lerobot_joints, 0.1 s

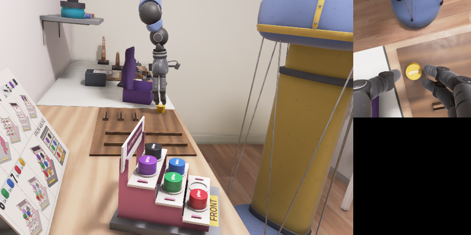R joints 74 77 -116 125 -58 -19 92, 388 -451 853, -10 7 -99, 77 64 -3, 43, tips 0 -33 177, 15 32 178, -15 32 178. Torso joints 884. Base. Camera 1211 424 1198, -69 -64 -34, -71 70 10
{"j1.pos": 74.3, "j2.pos": 77.3, "j3.pos": -115.6, "j4.pos": 125.3, "j5.pos": -58.3, "j6.pos": -18.8, "j7.pos": 92.2, "grip.pos": 28, "thumb_x.pos": 0.0, "thumb_y.pos": -33.3, "thumb_z.pos": 176.7, "index_x.pos": 15.2, "index_y.pos": 32.1, "index_z.pos": 177.7, "middle_x.pos": -15.2, "middle_y.pos": 31.6, "middle_z.pos": 178.3, "t1.pos": 884.3, "forward.pos": 0.0, "left.pos": 0.0, "turn_left.pos": 0.0}

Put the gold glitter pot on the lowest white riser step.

{"j1.pos": 74.5, "j2.pos": 76.5, "j3.pos": -117.3, "j4.pos": 124.3, "j5.pos": -56.7, "j6.pos": -19.2, "j7.pos": 91.6, "grip.pos": 28, "thumb_x.pos": 0.0, "thumb_y.pos": -32.8, "thumb_z.pos": 176.7, "index_x.pos": 15.2, "index_y.pos": 32.2, "index_z.pos": 177.7, "middle_x.pos": -15.2, "middle_y.pos": 31.4, "middle_z.pos": 178.2, "t1.pos": 884.0, "forward.pos": 0.0, "left.pos": 0.0, "turn_left.pos": 0.0}
